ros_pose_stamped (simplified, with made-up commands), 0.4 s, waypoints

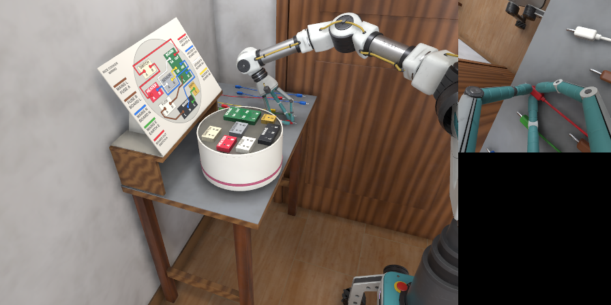R 567 -447 752, -58 9 -81, 80 -12 -58, 8, tips 0 -11 198, 10 3 198, -11 3 198. Base. Camera 351 764 1553, 29 -73 -61, -94 -32 -7
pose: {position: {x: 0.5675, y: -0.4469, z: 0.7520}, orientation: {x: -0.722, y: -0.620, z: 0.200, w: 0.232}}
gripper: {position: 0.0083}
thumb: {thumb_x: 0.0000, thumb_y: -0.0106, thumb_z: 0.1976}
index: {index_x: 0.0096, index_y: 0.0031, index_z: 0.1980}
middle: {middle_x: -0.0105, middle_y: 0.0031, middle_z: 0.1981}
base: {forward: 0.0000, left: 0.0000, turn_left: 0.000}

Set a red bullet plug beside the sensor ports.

pose: {position: {x: 0.5710, y: -0.4464, z: 0.7856}, orientation: {x: -0.722, y: -0.620, z: 0.200, w: 0.233}}
gripper: {position: 0.0000}
thumb: {thumb_x: 0.0000, thumb_y: -0.0039, thumb_z: 0.1955}
index: {index_x: -0.0018, index_y: -0.0011, index_z: 0.1937}
middle: {middle_x: 0.0024, middle_y: -0.0010, middle_z: 0.1941}
base: {forward: 0.0000, left: -0.0001, turn_left: 0.000}
